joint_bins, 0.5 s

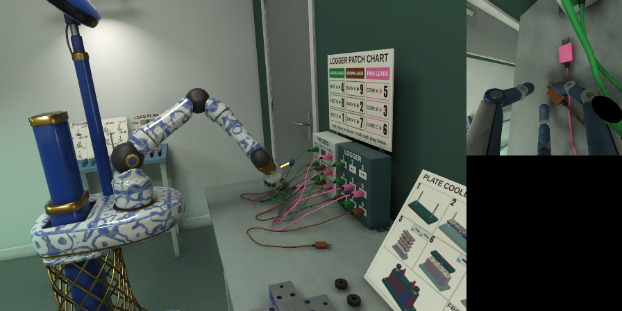R joints -25 57 -37 100 108 62 49, 649 136 37, 45 61 -65, -39 -52 -76, 40, tips 0 -27 147, 24 14 147, -25 14 147. Torso joints 528. Base. Camera 257 -1191 547, 14 95 -26, 98 -18 -10

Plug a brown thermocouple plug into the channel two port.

132 139 133 122 135 128 122 71 128 128 128 128 129 128 128 128 128 128 128 128 128
